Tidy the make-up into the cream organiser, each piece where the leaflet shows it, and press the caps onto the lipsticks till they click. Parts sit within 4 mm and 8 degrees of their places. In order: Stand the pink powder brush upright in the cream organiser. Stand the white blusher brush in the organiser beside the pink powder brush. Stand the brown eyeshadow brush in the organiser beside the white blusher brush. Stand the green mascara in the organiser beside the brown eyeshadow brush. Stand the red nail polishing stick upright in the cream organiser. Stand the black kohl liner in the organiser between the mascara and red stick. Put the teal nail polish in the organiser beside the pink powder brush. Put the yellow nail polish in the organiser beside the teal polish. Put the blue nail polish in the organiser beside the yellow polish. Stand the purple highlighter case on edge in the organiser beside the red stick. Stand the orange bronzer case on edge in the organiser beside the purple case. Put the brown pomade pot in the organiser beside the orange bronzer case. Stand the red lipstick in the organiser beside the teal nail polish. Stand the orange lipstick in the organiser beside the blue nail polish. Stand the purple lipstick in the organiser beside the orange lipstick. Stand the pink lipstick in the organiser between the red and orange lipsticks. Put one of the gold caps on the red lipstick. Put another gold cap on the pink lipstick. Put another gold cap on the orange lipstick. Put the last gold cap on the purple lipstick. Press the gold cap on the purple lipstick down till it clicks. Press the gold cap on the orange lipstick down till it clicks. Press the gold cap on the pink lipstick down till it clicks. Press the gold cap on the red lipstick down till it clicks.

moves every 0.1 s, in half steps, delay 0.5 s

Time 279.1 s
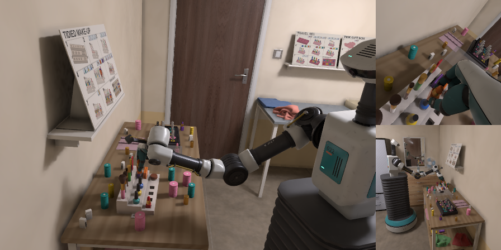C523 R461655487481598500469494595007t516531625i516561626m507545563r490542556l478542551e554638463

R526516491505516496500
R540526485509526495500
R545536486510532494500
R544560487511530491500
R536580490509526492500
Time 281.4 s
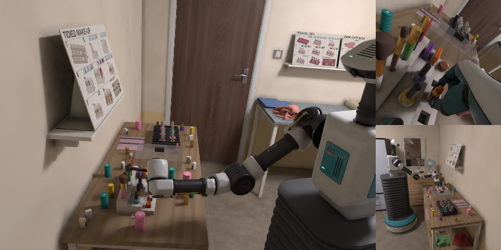C523 R473679483490599514498486599007t516531625i516561626m507545563r490542556l478542551e559643456

R506504500494498505500
R507506502491498511500t502509498i502488497
R508508504487500513500
R509508505487500513500
R509508505489500512500
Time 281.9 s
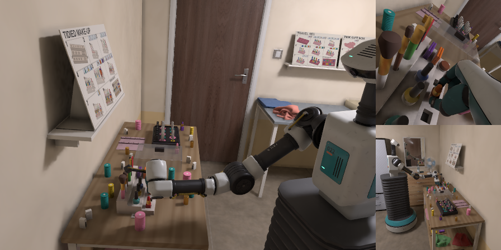C523 R473680483489599513498486599006t516532624i515562626m507545563r490542556l478542551e559642456

R509510505489500512500
R507508505489500512500
R505504503492500509500
R504500502495500504500t501510497
R503498500
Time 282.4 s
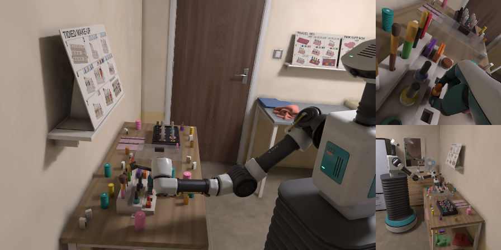C523 R474682484480598504499495600007t516532625i515562627m507545563r490542556l478542551e564648460

hold
hold
Rt500507498i501492498
Rt500502499i500498499
Rt500499500i500501500
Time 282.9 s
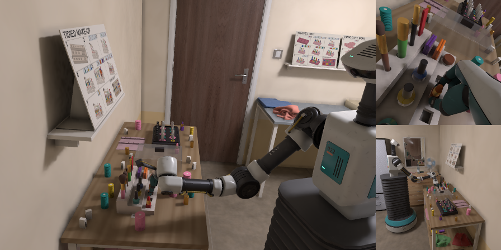C523 R474684484475597498499501600007t516532625i515562626m507545563r490542556l478542551e567651462

Rt500497500i499504500
Rt500495500i499507500m500500501
Rt500493499i500510499m500501504r500498503l500499501
Rt500496500m500499507r500498506l501498505
Rt499499500i500506499m500497506r500499505l500498504
R504490499m499498507r500500503l501498506
